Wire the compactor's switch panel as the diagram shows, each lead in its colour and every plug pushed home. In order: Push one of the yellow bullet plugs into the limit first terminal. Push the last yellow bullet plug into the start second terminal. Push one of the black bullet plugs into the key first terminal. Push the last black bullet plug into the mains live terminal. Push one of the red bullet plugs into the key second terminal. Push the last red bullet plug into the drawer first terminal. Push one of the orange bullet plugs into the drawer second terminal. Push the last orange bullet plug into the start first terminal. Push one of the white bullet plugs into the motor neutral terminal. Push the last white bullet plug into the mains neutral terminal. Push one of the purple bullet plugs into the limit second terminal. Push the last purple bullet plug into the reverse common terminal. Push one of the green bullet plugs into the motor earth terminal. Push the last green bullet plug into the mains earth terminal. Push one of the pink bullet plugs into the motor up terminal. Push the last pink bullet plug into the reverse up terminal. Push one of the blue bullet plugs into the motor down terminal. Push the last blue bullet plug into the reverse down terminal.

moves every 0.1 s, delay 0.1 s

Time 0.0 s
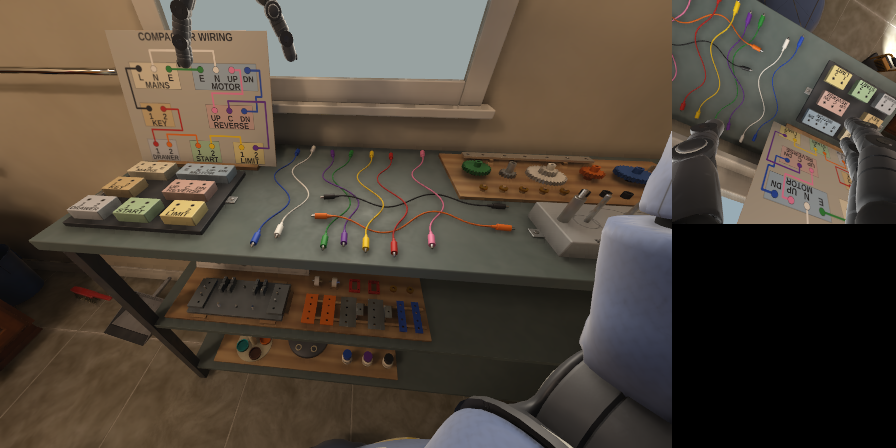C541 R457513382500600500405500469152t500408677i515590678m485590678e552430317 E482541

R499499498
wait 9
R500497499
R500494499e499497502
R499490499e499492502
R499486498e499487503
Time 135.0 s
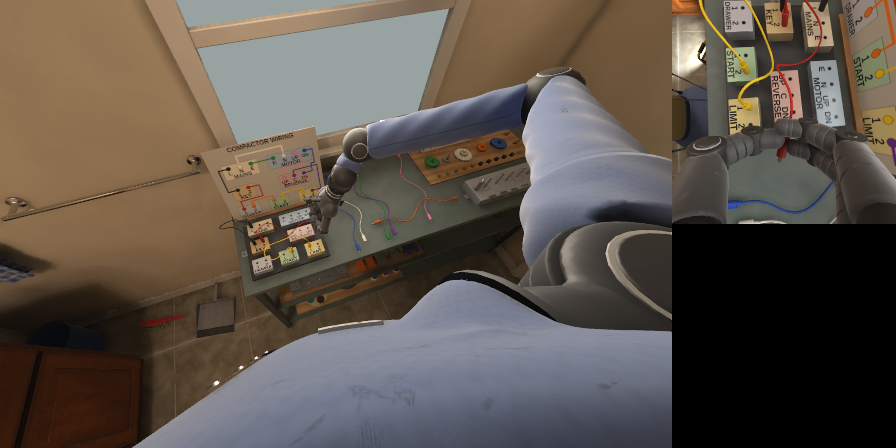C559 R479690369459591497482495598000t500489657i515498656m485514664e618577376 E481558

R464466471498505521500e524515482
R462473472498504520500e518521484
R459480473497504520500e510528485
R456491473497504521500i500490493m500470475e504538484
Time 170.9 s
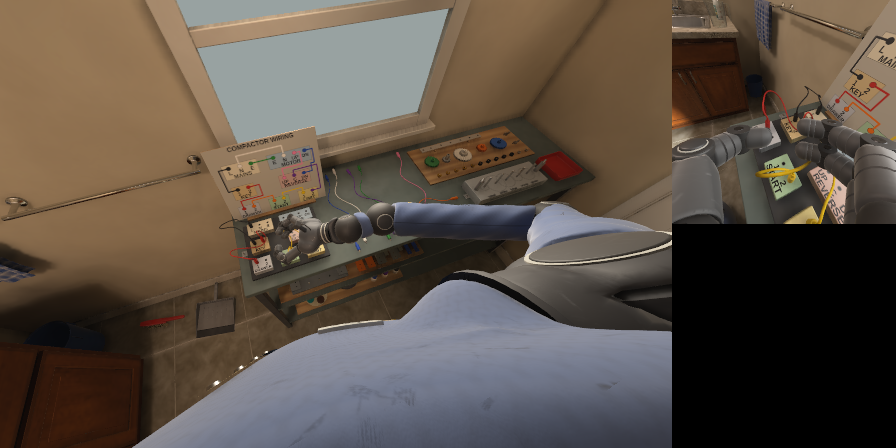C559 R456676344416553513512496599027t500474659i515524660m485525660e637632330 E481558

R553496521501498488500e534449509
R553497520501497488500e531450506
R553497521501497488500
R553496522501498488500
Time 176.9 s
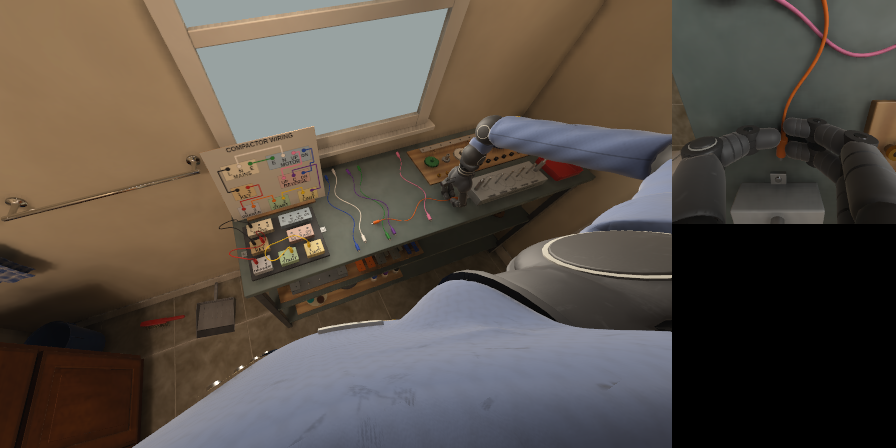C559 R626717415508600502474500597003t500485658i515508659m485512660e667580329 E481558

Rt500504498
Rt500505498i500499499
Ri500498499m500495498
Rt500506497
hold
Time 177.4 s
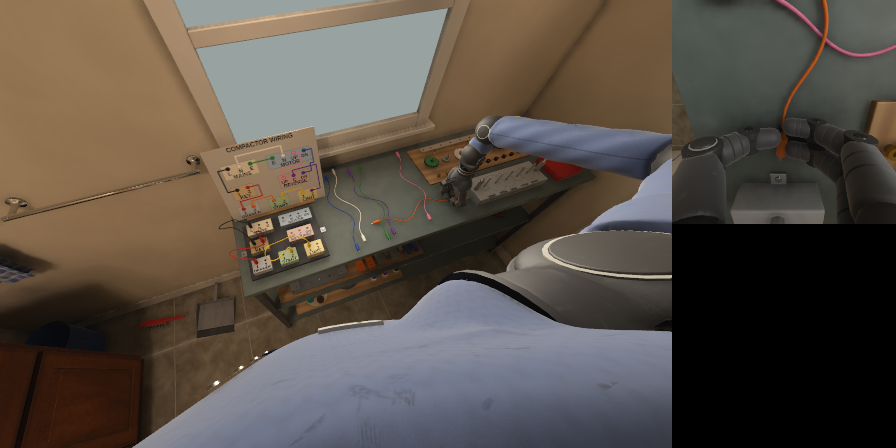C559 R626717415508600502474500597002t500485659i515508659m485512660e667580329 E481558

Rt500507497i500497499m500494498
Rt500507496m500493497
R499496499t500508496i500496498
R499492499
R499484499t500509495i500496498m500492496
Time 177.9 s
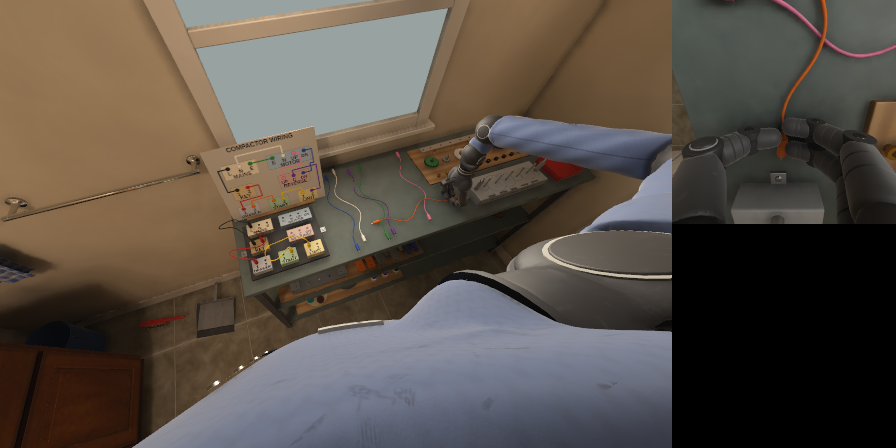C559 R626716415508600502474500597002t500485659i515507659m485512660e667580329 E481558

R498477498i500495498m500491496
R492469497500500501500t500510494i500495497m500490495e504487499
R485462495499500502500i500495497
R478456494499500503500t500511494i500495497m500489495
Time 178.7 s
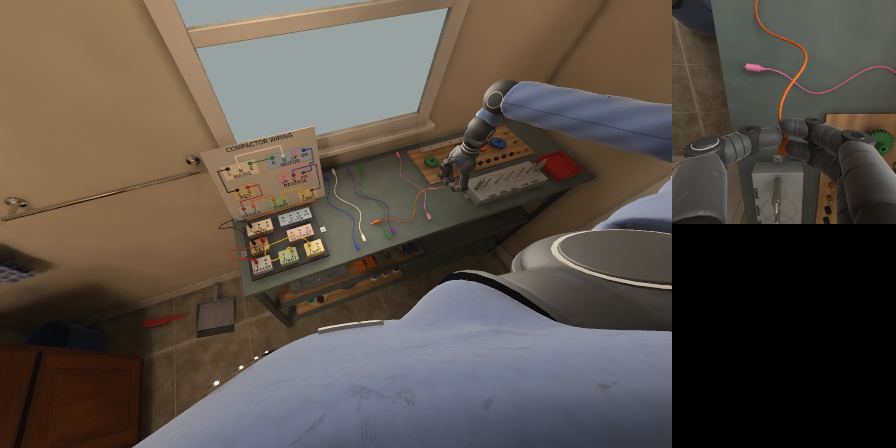C559 R612685412501600501473499596000t500486660i515505659m485513661e671569327 E481558

R465451492497500506500i500493496m500486493
R470457493498500505500t500514491
R477467494498499504500t500515490i500492495m500485492
R481474495498499503500e498492505
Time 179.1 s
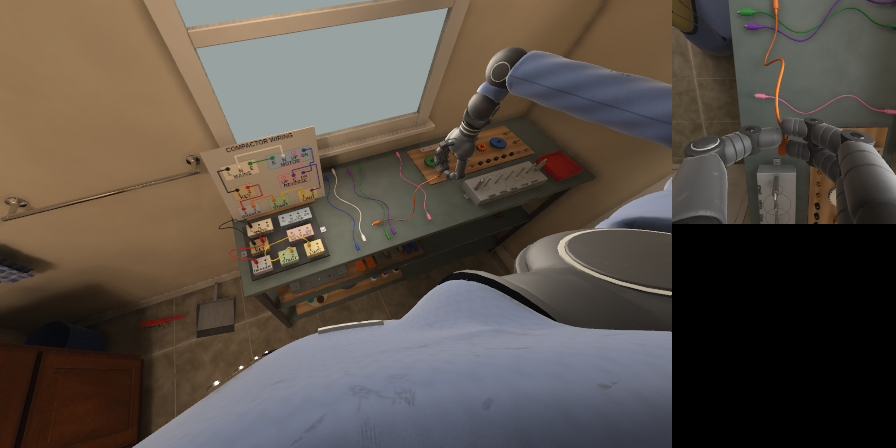C559 R599667409494600499473499596000t500486660i515505659m485513661e671566328 E481558

R483476496498500503500e498487506
R482475496499500503500t500516489i500491494m500484491e498485506
R483475495499500503500t500515490i500492495m500485492e499486504
R483474495499500503500t500513491i500494496m500487493e499485504
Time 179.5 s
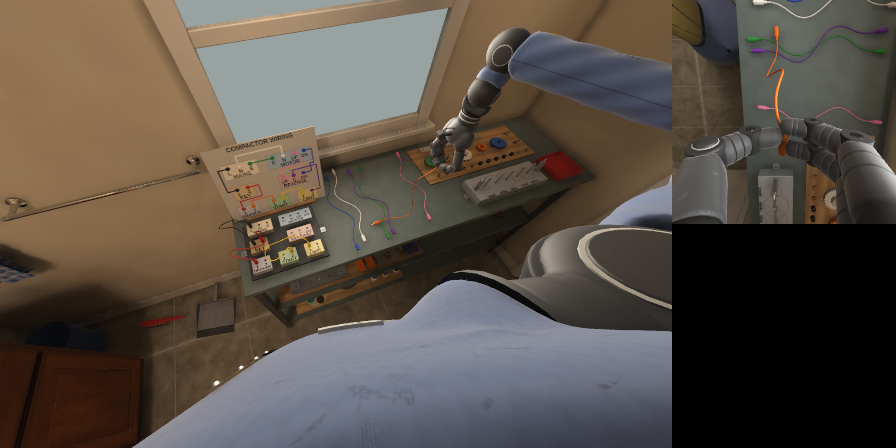C559 R591657408490599497472500596000t500486660i515504659m485513661e671561330 E481558

R483475494499499503500t500512493i500495497m500488494e499485504
R483475495499500503500e498487505
R482474495499500503500e498487505
R481474495499500503500e498485505
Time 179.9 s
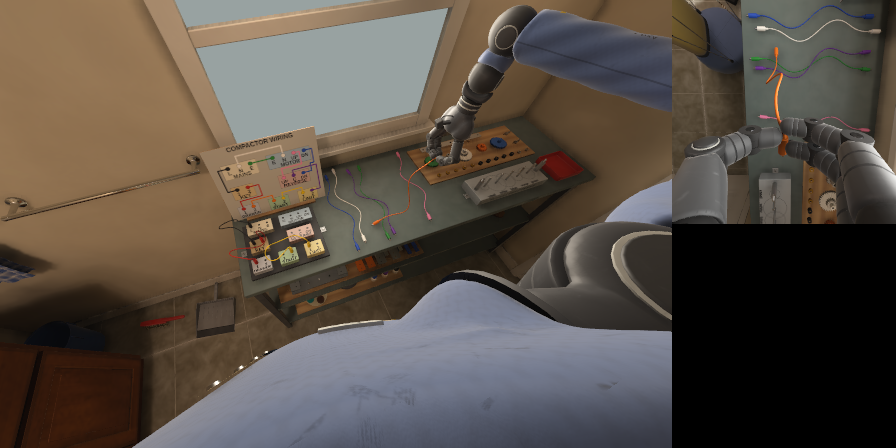C559 R585647406486599496472500596000t500486660i515505659m485513661e670554331 E481558

R481474495499499503500e498486504
R480471494498499504500e498486504
R477467494498500504500e496484505
R476466494498500504500t500514491i500493496m500486493e496484506
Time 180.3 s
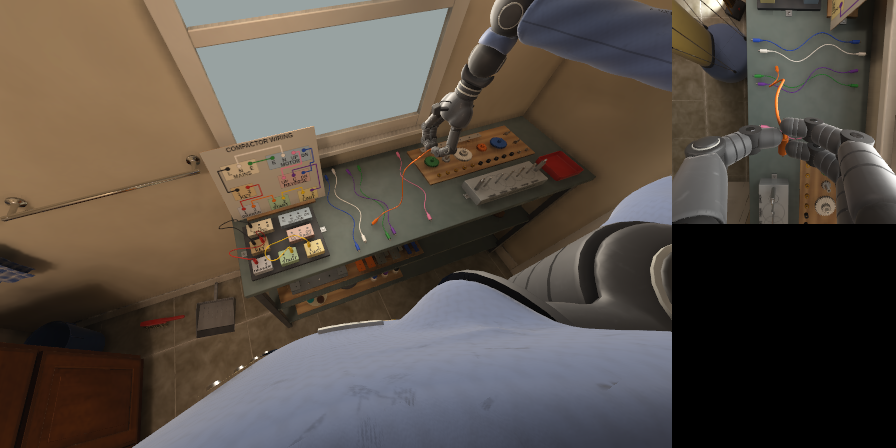C559 R576634404481598494471500596000t500486660i515505659m485513662e669548333 E481558

R469466494498499507500t500512492i500494496m500487494e497489505
R462468495497499511500t500514491i500493496m500486493e496495505
R454477498494499516500t500516489i500491494m500484491e495500507
R449487502492499521500t500518487i500489493m500482490e496506507
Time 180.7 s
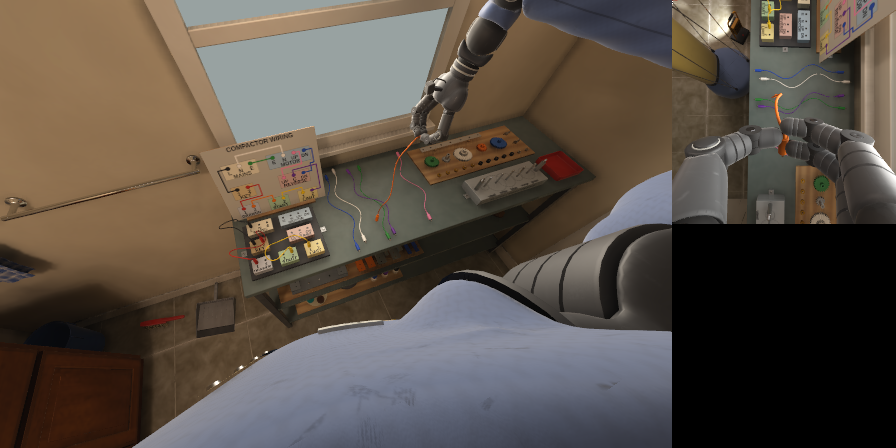C559 R561621403469595491470500595000t500486660i515505659m485513662e667542336 E481558

R445494504492498525500t500520486i500488492m500480489e498511505
R443499504492499526500t500522484i500487491m500479488e498513505
R444504499494501524500t500523483i500486490m500478487e499516501
R447509493496504520500e502517498
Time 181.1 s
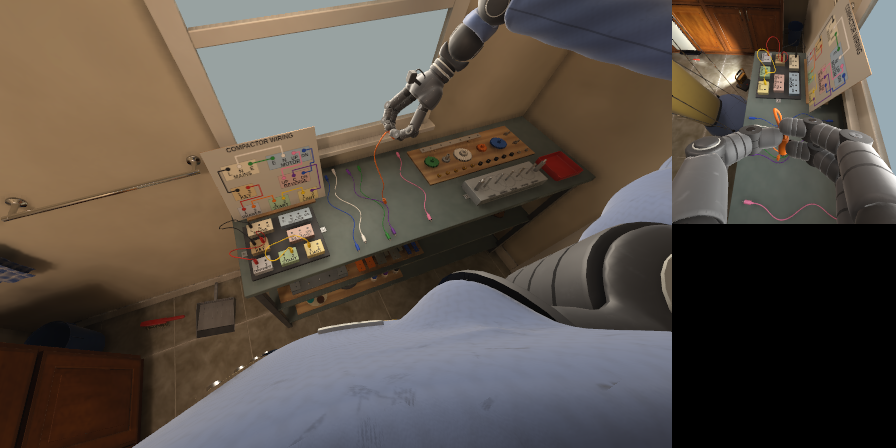C559 R537619404441578479468501595000t500487661i515503659m485513662e664545340 E481558

R451517483498509514500m500477487e506518492
R454523475501513508500e508516488
R457528469502516504500e508514488
R459530467503518503500
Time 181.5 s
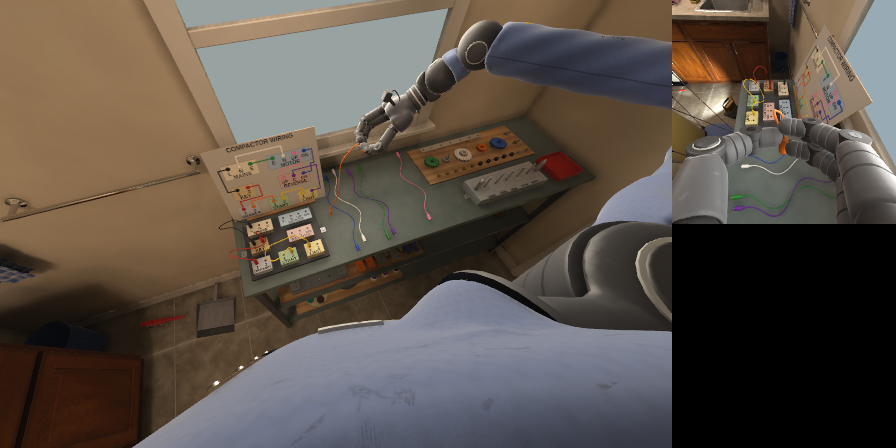C559 R516627397427567486481499598000t500487661i515503659m485513662e665552339 E481558

R459532466503518503500
R459533466503518503500
R459533466502518504500
R459533465502518505500
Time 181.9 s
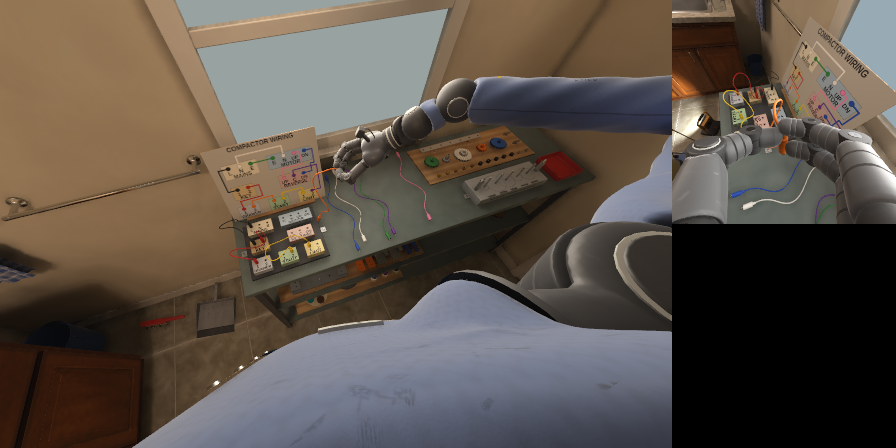C559 R499641384424565507506495600000t500487661i515502658m485513662e664558340 E481558

R460533465503517506500e484532513
R460533465503517506500e478540516
R463530468502516507500e476546514
R466527471502513507500
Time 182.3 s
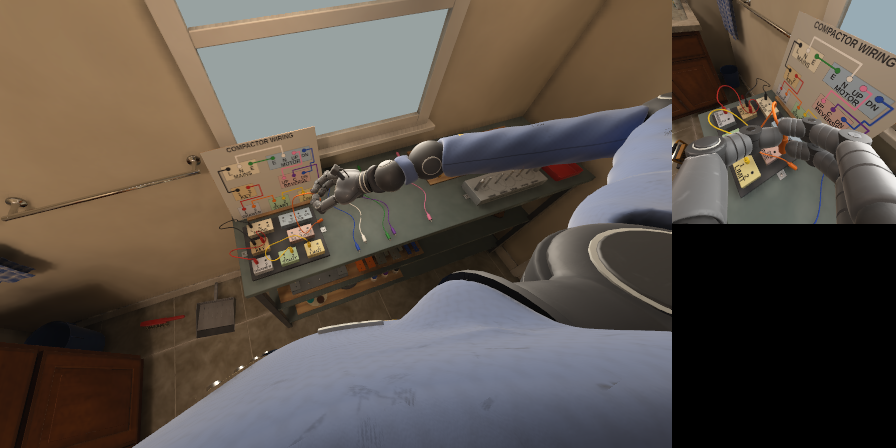C559 R482654370423558528530494595000t500487661i515502658m485513662e656572347 E481558

R469525473502512507500
R472524475502511507500
R473524476502511507500
R471524476502511507500e467570488
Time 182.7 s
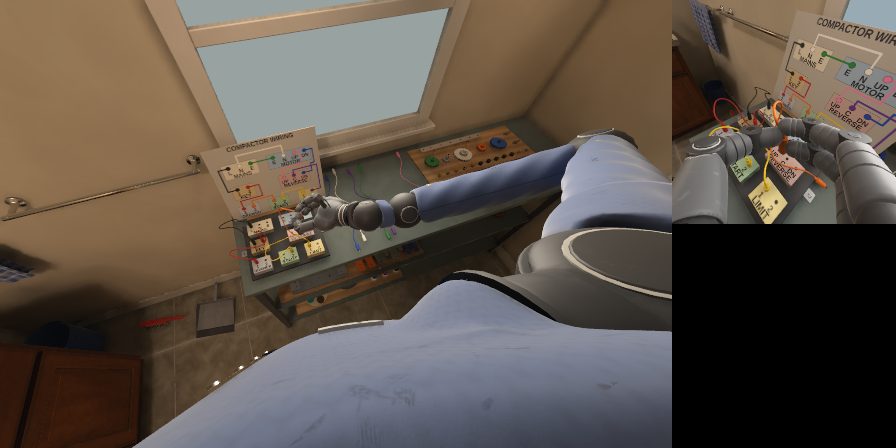C559 R469664360424550541545496589000t500487661i515502658m485513662e644595351 E481558

R466524474502510507500e459575484
R460525473502509506500e453577480
R455524474502507504500e448572480
R453521476502504503500e447560483
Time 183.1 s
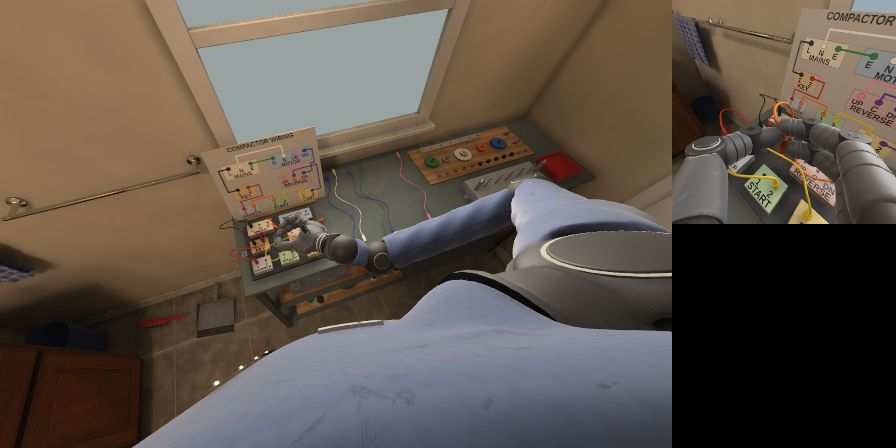C559 R453674351425543551556500583000t500487661i515502658m485513662e626626346 E481558

R458520481e455544487
R466520485i500488492m500478488e465531490
R478522491500501500500e478519492
R488523495t500524482i500487491m500477487e489510494
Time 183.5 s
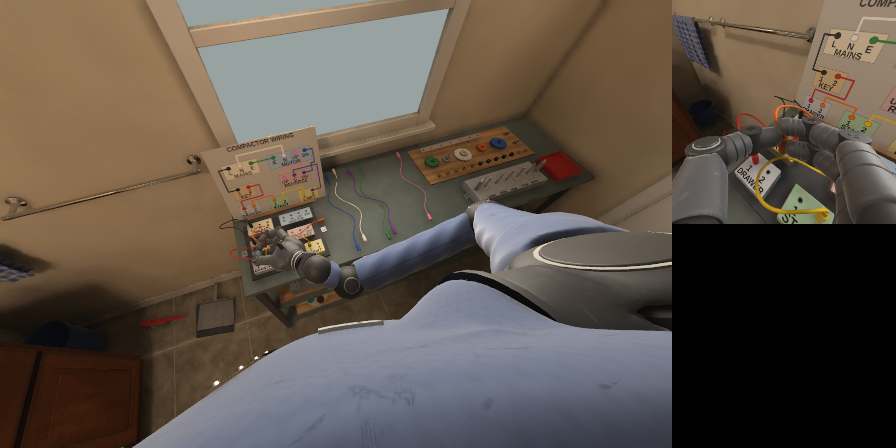C559 R437683344425540553558500582000t500487661i515502659m485513662e607645341 E481558

R494521498t500522484i500488492m500479488e496504496
R496519498t500519486i500490494m500481490e498503498
R498515499t500516489i500493496m500484492
R498509499t500514490i500495496m500486493
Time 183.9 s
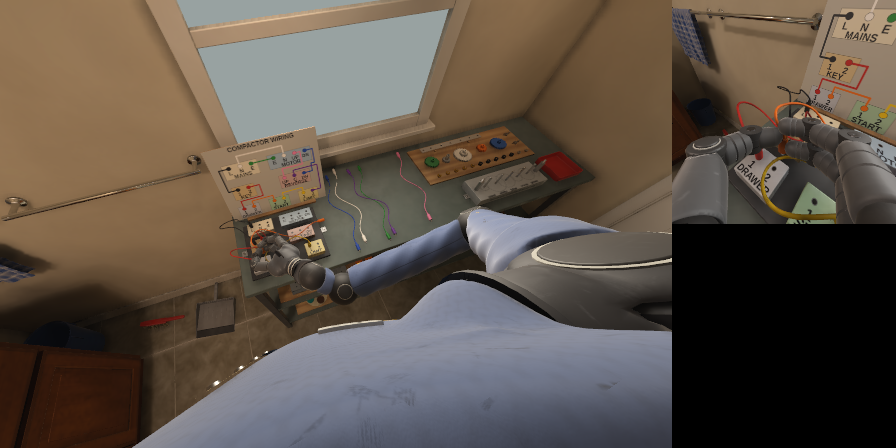C559 R435692344426540553558500581000t500487661i515502659m485512662e602650339 E481558

R499504499
Ri500494496
hold
hold
hold
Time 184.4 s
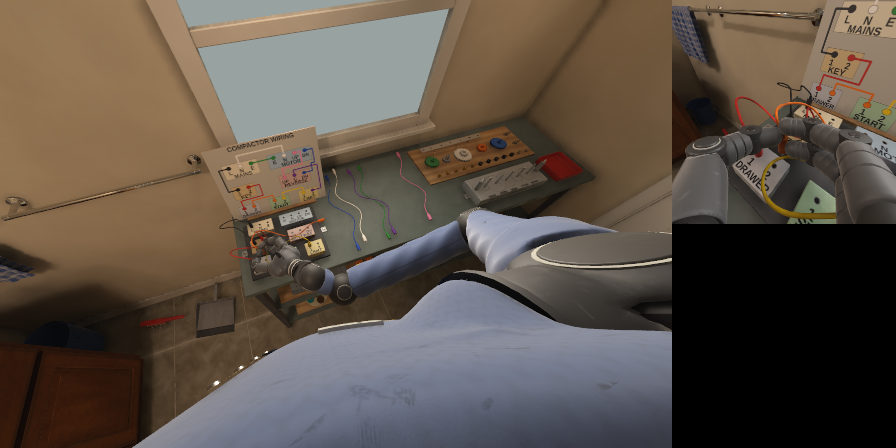C559 R435694344426540553558500581000t500486662i515503659m485512662e602650338 E481558

R499499498
hold
R500500498
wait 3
R500505492
R500511486
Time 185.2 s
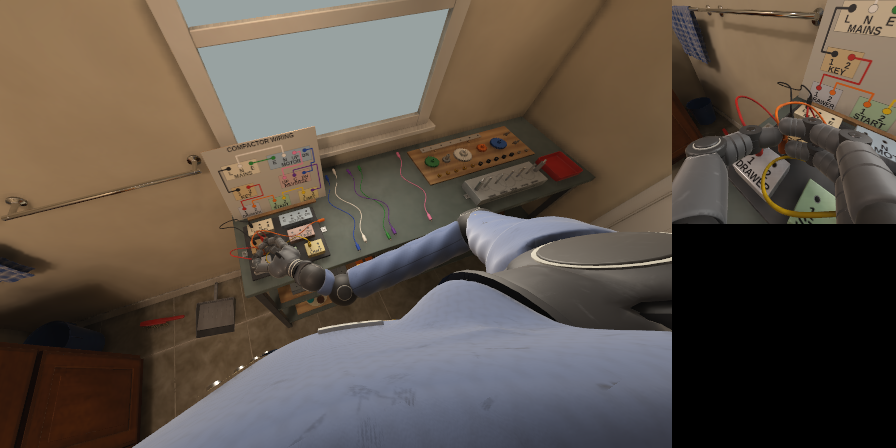C559 R435694344426540553558500581000t500486662i515503659m485512662e602650338 E481558

R500510489
R499506496
R497504499
R497504500e498498504
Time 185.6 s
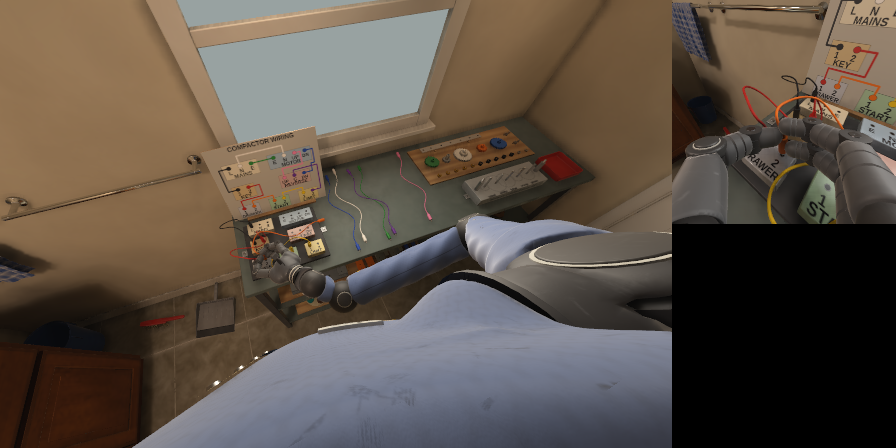C559 R435698340426540553558500581000t500486662i515503659m485512662e602653335 E481558

R497505500t500515490i500493496m500485493
R497507500t500517488i500491494m500483491
R499507499t500519486i500490493m500482490
R501507498t500521485i500488492m500480489
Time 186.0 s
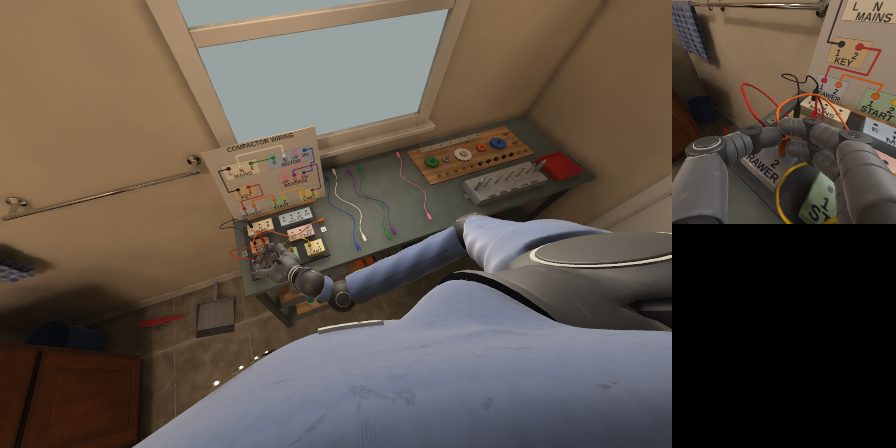C559 R434700341426540554558500581000t500487661i515503660m485513662e600653336 E481558

R503508497t500522483i500486490m500478487
R505510497t500524482i500485489m500476486
R507513497
R507515498
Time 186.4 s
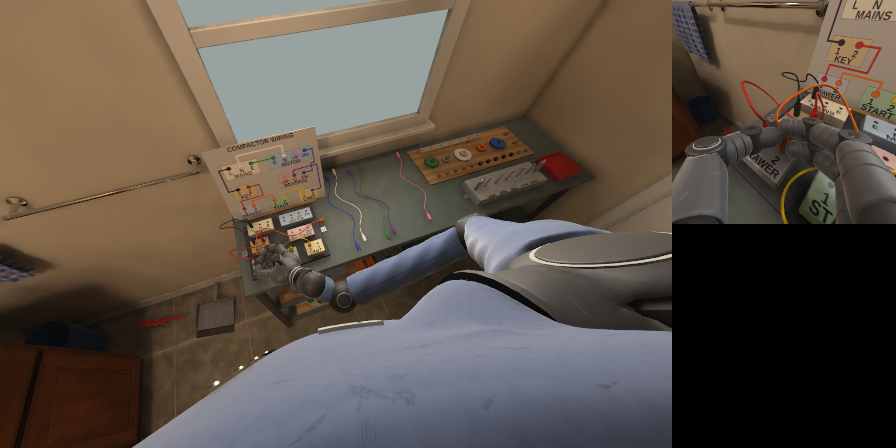C558 R435701341426540553558500581000t500487661i515503659m485513663e601653335 E481558

hold
hold
hold
hold
R501507500i500487492m500478486
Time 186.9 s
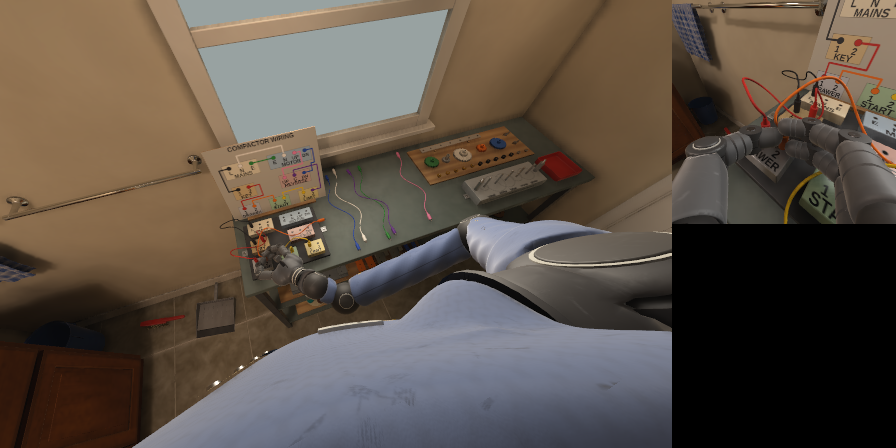C558 R436701340425539553558501581000t500487661i515502658m485512663e603653335 E481558

R500502499t500515489i500496496m500486490e500498502
R500501499t500499495i500511501m500501495
R500501499t500489499i500519502m500511497
Rt500486500i500521502m500513498
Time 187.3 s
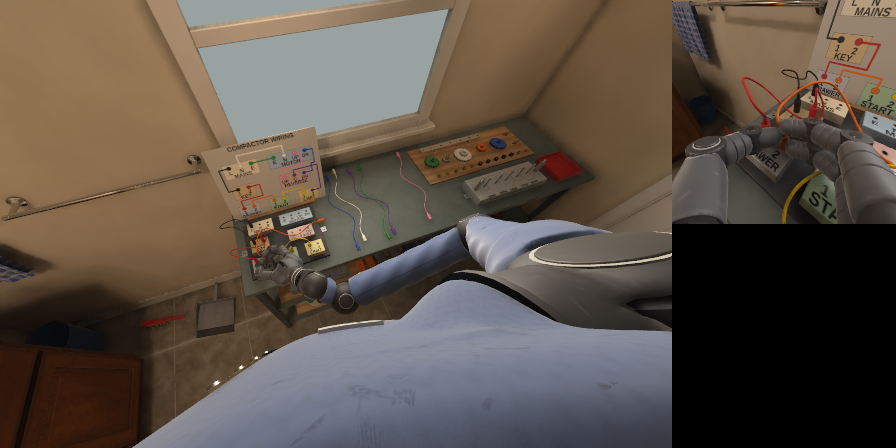C559 R436701340426540553558501581000t500486660i515505658m485513662e602653335 E481558

Rt500489501i500520503m500513500
Rt500496499i500508501m500509500
Rt500500499i500501500m500507500
R500499500i500498500
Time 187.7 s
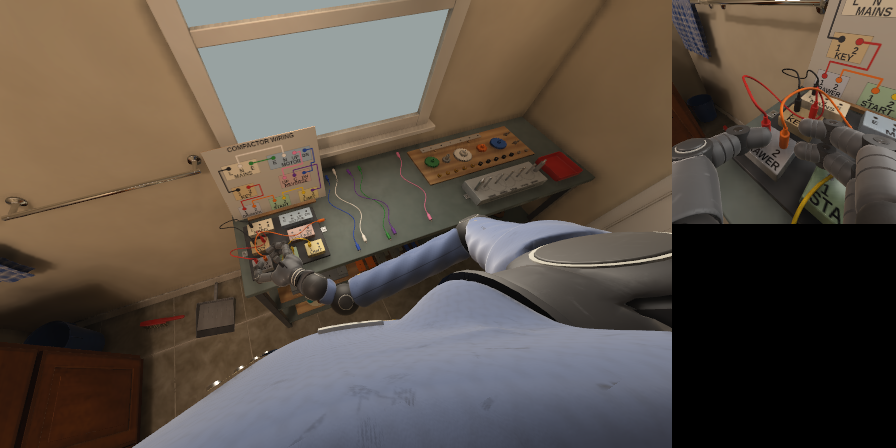C559 R436702339426541553558500581028t500474659i515526660m485523660e602653334 E481558

R500498500i500498500
R500494500m500502500
R501488500
R501479499m500500501
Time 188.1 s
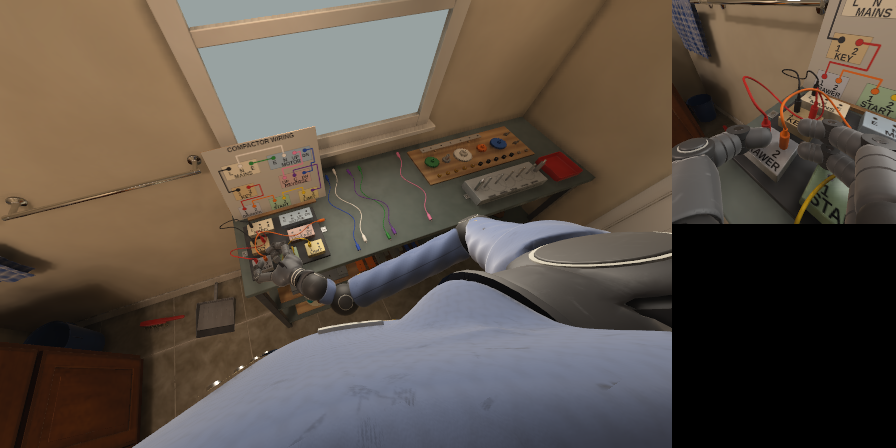C559 R436702339426541553558500581029t500474658i515525660m485528660e602653334 E481558

R503470498m500499501e506492508
R507463497500499498500e509487511
R511462498500497495500m500497500e514480515
R516465504501494490500e523467523
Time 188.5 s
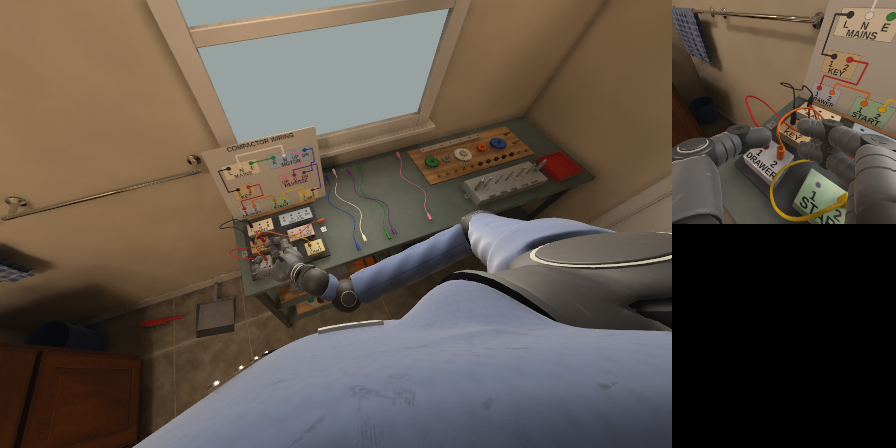C559 R438689339426541553558500581029t500474659i515524660m485527660e605650337 E481558

R520470510501491487500e532457526
R518478512501490486500m500499500e531450530
R514487512501490488500m500499500
R511492512500490489500
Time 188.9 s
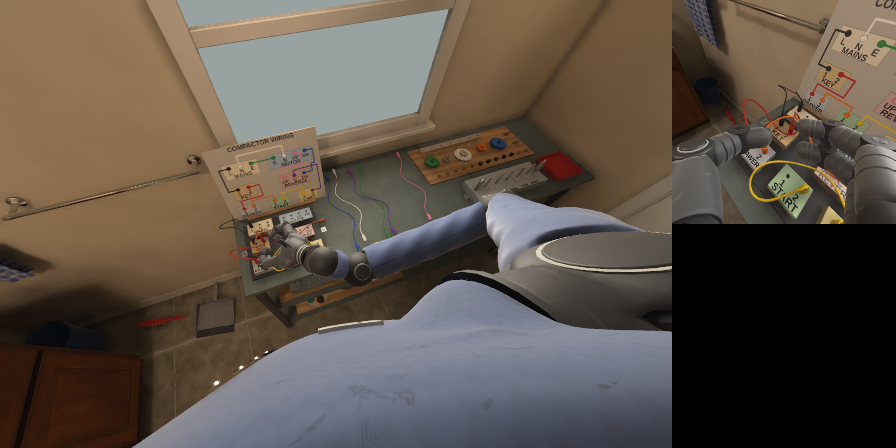C559 R446677342428553546548489587028t500474659i515524660m485525660e614636346 E481558

R511494512499490488500
R513493512499490488500
R514493514499489488500
R515494515499487488500
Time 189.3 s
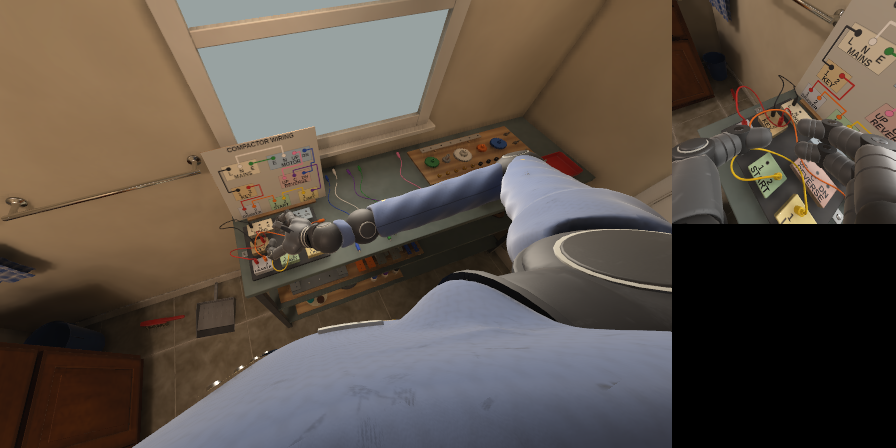C559 R451674348432563537533482593027t500474659i515524660m485524660e618614360 E481558

R515494517498487487500e499459522
R515493517498487487500e499470515
R519494522498482485500e501471512
R526496531497475482500e501460515
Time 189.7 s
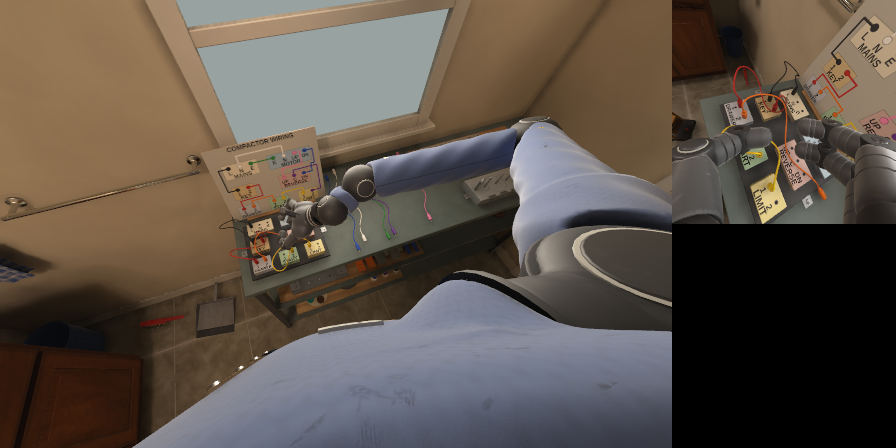C559 R457671354437574524513479597027t500474659i515524660m485524660e618598369 E481558

R531500538495471481500e499457516
R534504542494469482500e495462515
R533508540492469486500e491471513
R530512536491471489500e486480513
